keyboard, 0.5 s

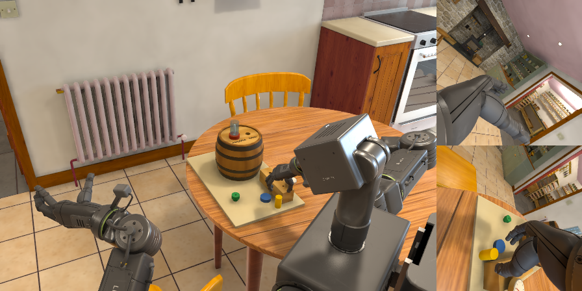R 220 851 1080, 7 97 24, -96 0 27, 47, tips 13 9 104, 20 69 106, 5 69 105, -8 34 55, -18 33 50. L -300 475 614, -43 -11 90, 90 -3 43, 81, tips 13 10 103, 18 -89 104, 3 -89 105, -11 -90 102, -24 -88 86. Base. Camera 949, 0 53 85, 100 0 0

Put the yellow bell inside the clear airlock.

R> f15 x11 thumb -1 6 0 index 0 -5 0 middle 0 -5 0
